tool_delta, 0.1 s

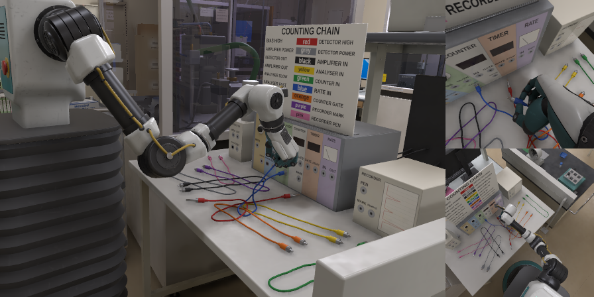R 168 338 1068, -24 81 53, 85 44 -29, 0, tips 18 38 106, 18 62 107, 6 45 63, -10 43 55, -22 42 50. Base. Camera 1266, 1 27 96, 100 -3 0

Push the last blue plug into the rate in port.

R505529489485513523499t500506496i501494497m500500500r500500500l500500500 B500500500
